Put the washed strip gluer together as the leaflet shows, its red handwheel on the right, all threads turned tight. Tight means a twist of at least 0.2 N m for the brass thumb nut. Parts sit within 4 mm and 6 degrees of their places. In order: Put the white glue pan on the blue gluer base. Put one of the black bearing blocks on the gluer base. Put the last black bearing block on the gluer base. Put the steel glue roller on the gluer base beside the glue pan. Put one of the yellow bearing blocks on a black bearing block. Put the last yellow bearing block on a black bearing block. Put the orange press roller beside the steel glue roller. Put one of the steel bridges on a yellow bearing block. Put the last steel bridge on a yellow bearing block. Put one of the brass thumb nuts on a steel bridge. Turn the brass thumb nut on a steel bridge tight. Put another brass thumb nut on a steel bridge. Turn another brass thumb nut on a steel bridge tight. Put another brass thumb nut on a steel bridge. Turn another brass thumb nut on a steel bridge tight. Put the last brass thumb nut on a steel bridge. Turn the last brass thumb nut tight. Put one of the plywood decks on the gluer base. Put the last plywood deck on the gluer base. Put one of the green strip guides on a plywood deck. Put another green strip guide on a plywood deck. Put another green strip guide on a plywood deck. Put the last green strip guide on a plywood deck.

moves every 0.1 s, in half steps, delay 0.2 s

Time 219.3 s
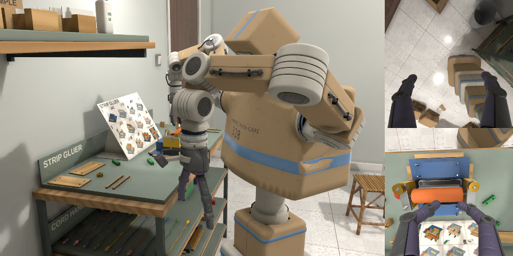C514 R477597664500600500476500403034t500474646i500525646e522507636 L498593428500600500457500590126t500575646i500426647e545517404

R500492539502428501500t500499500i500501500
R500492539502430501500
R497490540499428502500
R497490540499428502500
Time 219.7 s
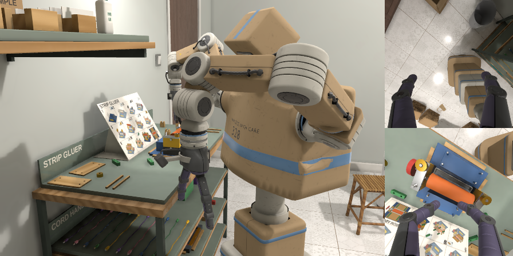C514 R476595673500600500527500404036t500474646i500526646e516506635 L498593428500600500457500590126t500575646i500426647e545517404

R499492541502426501500t500499500i500501500
R499492541502428501500
R500492539502430501500
R500492535502434501500
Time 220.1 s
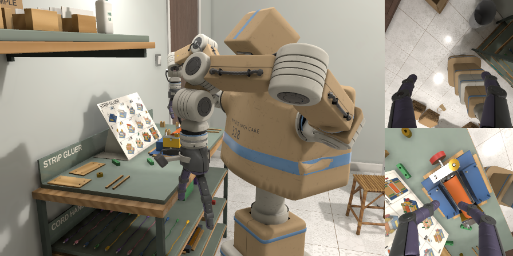C514 R476594682500600500573500431037t500473646i500526646e509508634 L498593428500600500457500590126t500575646i500426647e546517404

R499492530500442500500
R500494520500464500500
hold
R504496500
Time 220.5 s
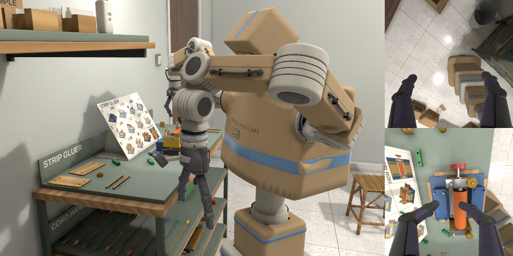C514 R475593689501600500595499469038t500472646i500527646e505510635 L498593428500600500457500590126t500575646i500426647e546517404

hold
hold
hold
B499498500
